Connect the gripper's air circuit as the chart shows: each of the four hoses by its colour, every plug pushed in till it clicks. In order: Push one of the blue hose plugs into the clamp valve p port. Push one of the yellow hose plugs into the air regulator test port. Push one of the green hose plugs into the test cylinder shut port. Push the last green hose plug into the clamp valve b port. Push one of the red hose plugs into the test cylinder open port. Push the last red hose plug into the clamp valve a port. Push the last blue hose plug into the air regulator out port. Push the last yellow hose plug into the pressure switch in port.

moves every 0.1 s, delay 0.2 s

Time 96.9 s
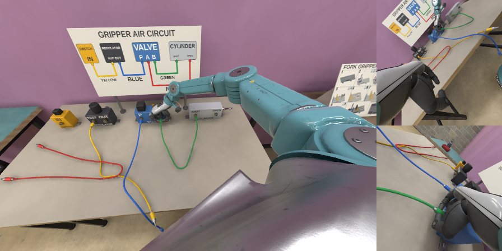C548 R461627372500600496400500499000t517536605i519558607m506544563e540551341 L384605237500600500486500401009t518470606i518435607m507457574e395538147 E465549

hold
Rt503514492i502485491
Rt501506497i501493497
Rt500499500i499500500
R500500499i500501500
Rt500498500i500501499
Rt500498501i500501500
Rt500496500i500503499
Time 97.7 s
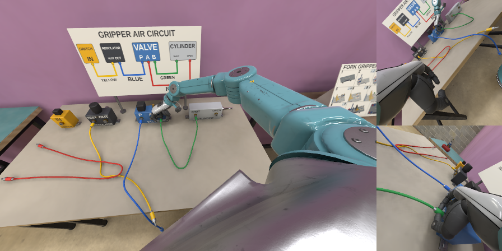C548 R461627372500600496400500499004t517533605i519560607m506544563e540551341 L384605237500600500486500401009t518470606i518435607m507457574e395538147 E465549

Rt500496501i500504500
Rt500497499m500500501
Rt500499500i499502501m500499505
R500499500m500498507
R500493497m500499507
R500484493m500500506
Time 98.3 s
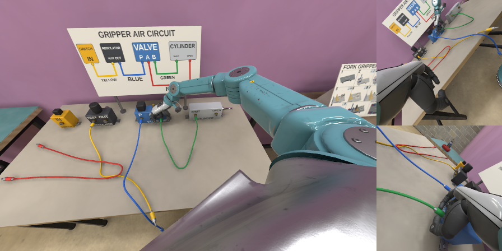C548 R461627372500600496400500499010t517529605i519564607m506544564e540551341 L384605237500600500486500401009t518470606i518435607m507457574e395538147 E465549

R501476483m500501504
R502473471m500501503
R504477461
R504484457499499499500e513470501
R503490463
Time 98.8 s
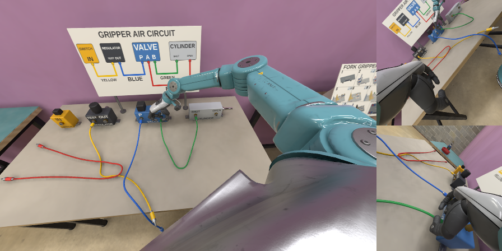C548 R462617363500600496400500499010t517529606i518564608m506544574e548540343 L384605237500600500486500401009t518470606i518435607m507457574e395538147 E465549

R502494473499500500500
R502498485
hold
hold
hold
